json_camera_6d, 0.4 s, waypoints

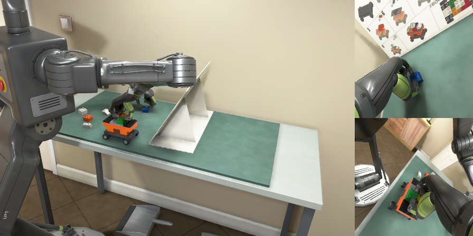R -230 8 1258, -5 89 46, -95 -19 27, 8, tips 18 32 105, 18 64 105, 7 45 63, -10 43 56, -22 42 51. L -161 -48 1553, -3 89 45, -99 -8 8, 8, tips 18 -31 106, 18 -63 107, 7 -45 63, -10 -43 56, -22 -41 51. Base. Camera 693, 4 -89 -45
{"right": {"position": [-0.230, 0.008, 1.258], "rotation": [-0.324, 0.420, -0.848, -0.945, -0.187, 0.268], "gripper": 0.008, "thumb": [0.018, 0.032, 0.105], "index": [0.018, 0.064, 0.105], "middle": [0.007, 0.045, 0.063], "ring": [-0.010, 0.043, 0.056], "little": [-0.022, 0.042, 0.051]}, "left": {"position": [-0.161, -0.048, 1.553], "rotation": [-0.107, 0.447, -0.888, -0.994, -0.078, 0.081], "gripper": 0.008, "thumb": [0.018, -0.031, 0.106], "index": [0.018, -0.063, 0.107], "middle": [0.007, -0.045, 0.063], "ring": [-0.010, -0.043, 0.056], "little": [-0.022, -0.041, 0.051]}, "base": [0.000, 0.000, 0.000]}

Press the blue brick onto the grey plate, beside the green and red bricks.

{"right": {"position": [-0.229, 0.009, 1.257], "rotation": [-0.321, 0.417, -0.850, -0.946, -0.179, 0.270], "gripper": 0.000, "thumb": [0.018, 0.040, 0.102], "index": [0.019, 0.055, 0.104], "middle": [0.007, 0.045, 0.063], "ring": [-0.010, 0.043, 0.056], "little": [-0.021, 0.042, 0.051]}, "left": {"position": [-0.161, -0.047, 1.554], "rotation": [-0.108, 0.447, -0.888, -0.994, -0.080, 0.080], "gripper": 0.000, "thumb": [0.018, -0.038, 0.103], "index": [0.019, -0.057, 0.104], "middle": [0.007, -0.045, 0.063], "ring": [-0.010, -0.043, 0.056], "little": [-0.021, -0.041, 0.051]}, "base": [0.000, 0.000, 0.000]}
